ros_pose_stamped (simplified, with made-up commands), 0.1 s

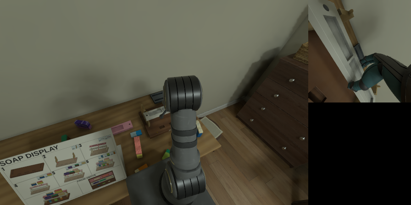R 464 -183 81, 1 -38 -92, 100 1 1, 51, tips 13 7 105, 20 71 105, 5 71 105. Base. Camera 12 126 735, 61 -28 -74, -41 -91 0
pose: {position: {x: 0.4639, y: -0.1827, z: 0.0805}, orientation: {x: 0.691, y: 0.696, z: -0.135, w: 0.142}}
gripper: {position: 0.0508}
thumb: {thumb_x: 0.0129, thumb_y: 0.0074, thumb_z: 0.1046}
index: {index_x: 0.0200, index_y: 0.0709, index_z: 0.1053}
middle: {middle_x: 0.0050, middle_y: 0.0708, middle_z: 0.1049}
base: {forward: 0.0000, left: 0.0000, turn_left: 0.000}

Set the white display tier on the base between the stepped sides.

pose: {position: {x: 0.4637, y: -0.1823, z: 0.0748}, orientation: {x: 0.691, y: 0.696, z: -0.134, w: 0.141}}
gripper: {position: 0.0359}
thumb: {thumb_x: 0.0132, thumb_y: 0.0261, thumb_z: 0.1022}
index: {index_x: 0.0196, index_y: 0.0614, index_z: 0.1043}
middle: {middle_x: 0.0054, middle_y: 0.0614, middle_z: 0.1036}
base: {forward: -0.0001, left: 0.0000, turn_left: 0.000}
